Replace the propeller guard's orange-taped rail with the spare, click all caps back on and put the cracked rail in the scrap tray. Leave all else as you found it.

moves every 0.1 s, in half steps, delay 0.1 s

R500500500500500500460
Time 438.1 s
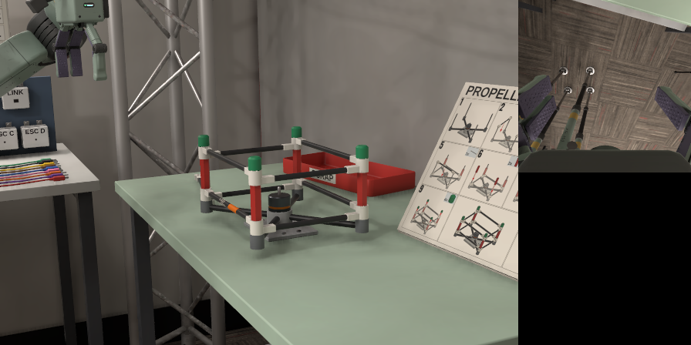C512 R427526558500600500558500419120e397507632

R504508491500490500460
R507518477500476500460
R514536456500454500460
R520552435500434500460
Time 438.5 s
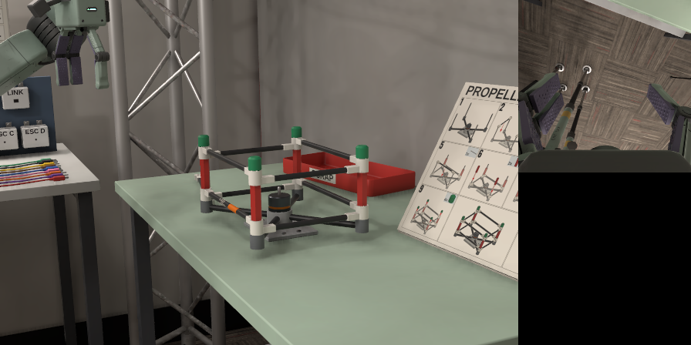C512 R428528555500600500567500426101e397506631

R525564421500418500460e527496452
R526568416500412500460e534504446
R525564421498418500460
R520552437498434498467
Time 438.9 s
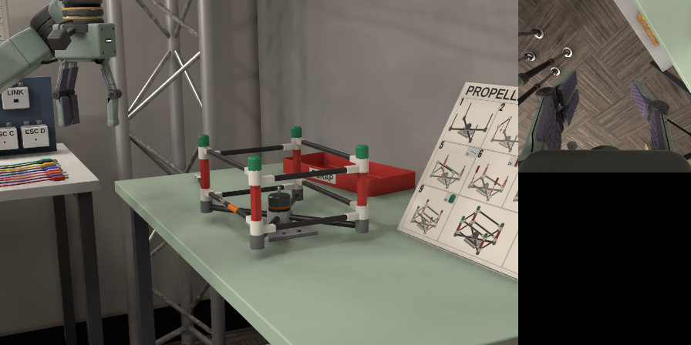C512 R433541539499600501597501475064e402505621

R514540454498452498500
R510532472498470498500e517512479
R505520485498484500500e513516495
Re506510499
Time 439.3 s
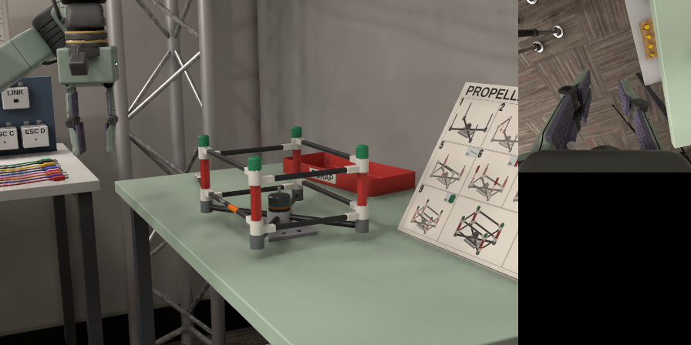C512 R436549530500600501600500505036e406505614

hold
hold
hold
B503499500
B512495500
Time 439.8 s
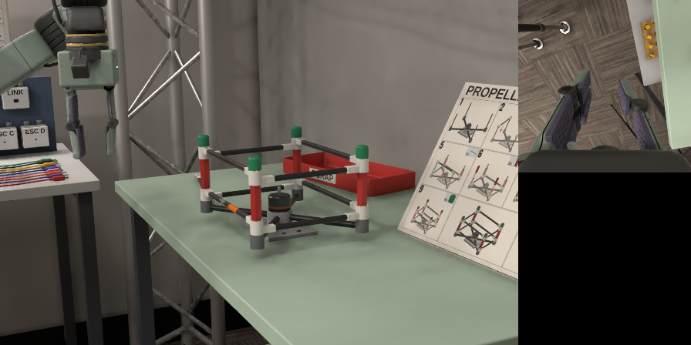C512 R436550530500600500600500506036e406506614

B525490500
B538485500
B549481500
B556478500
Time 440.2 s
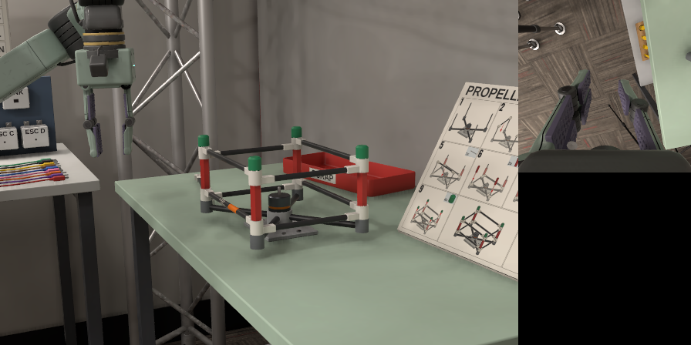C512 R445549532500600500600500506036e415506616

B561476500
B562476500
B560476500
B555478500
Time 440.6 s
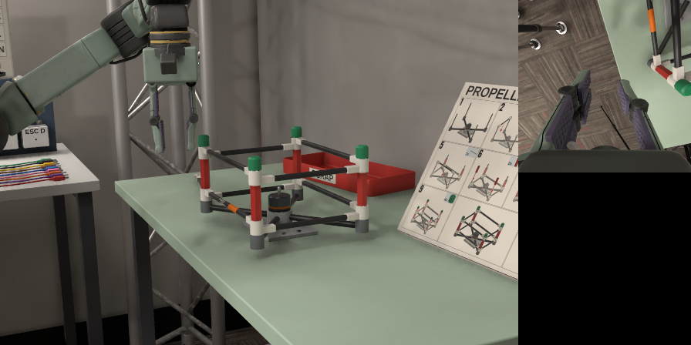C512 R470550539500600500600500506036e441506622

B548481500
B538485500
B527490500
B514495500
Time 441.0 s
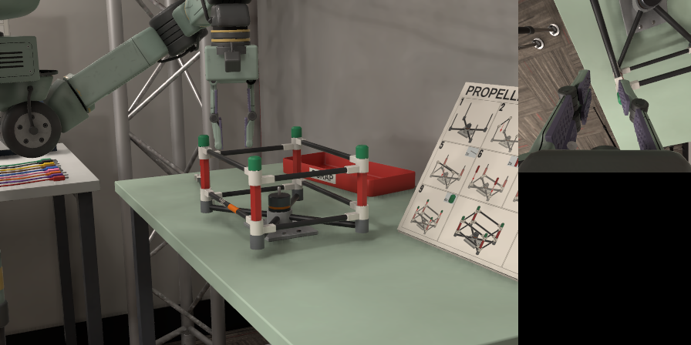C512 R492550544499600500600501506036e462506628

hold
hold
hold
hold
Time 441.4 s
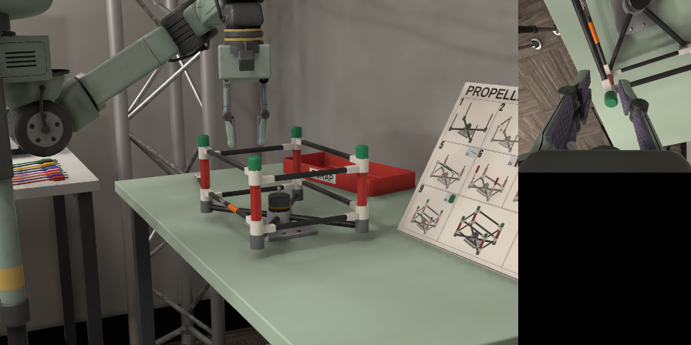C512 R495549545500600500600500506036e466506629

hold
hold
R500500498500498500500
R505498485500484500500e493480484
R511498478500476500500e483458474
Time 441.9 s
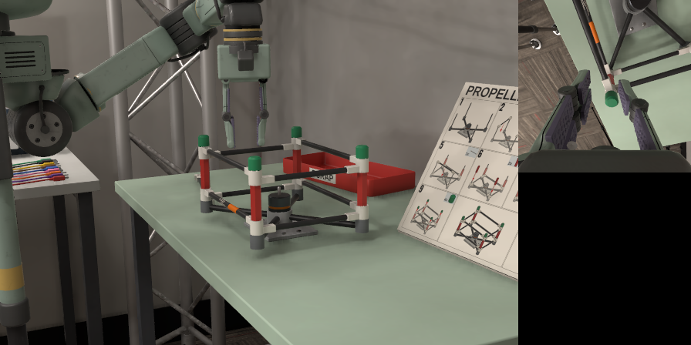C512 R495550545500600500600500507036e466506629

R510496482500484500500e484464478
Re491484492
hold
hold
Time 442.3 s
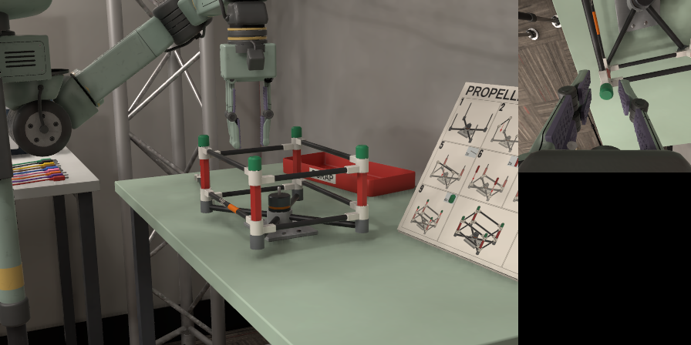C512 R497549542499600500598501518036e463500625

hold
R500500498500528500500e522534501
R501500496500556500500
R504502493500580500500
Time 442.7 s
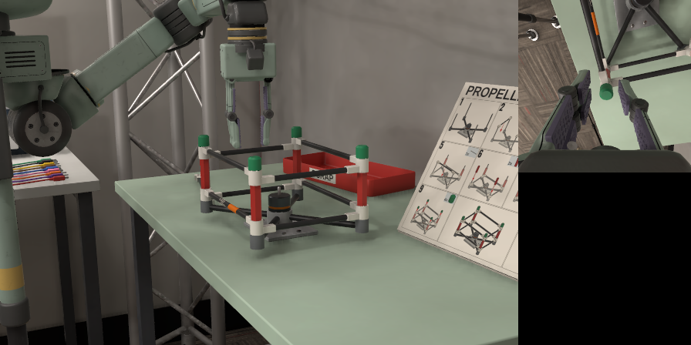C512 R497549542500600500599500511036e465502625

R502500490500590500500
R500500490500594500500
R502500492500598500500e521532488
R504500493500596500500e515524489
